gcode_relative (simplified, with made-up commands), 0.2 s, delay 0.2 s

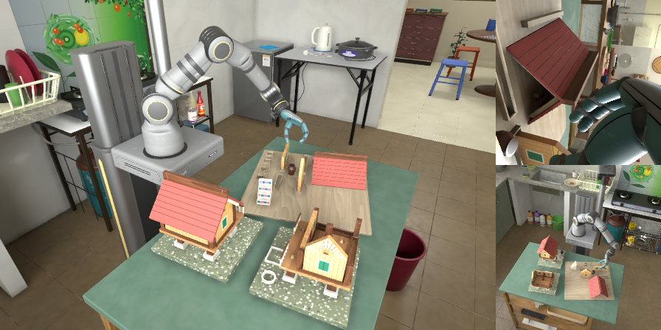R 412 298 123, 28 -66 -70, 94 34 7, 37, tips 12 14 105, 18 64 105, 4 64 105. Base. Camera 813 -649 641, -46 72 -52, 84 54 -1

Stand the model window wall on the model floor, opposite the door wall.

G91 G1 X-13.9 Y12.1 Z-7.4 A0.0 B0.0 C0.4 S37.0
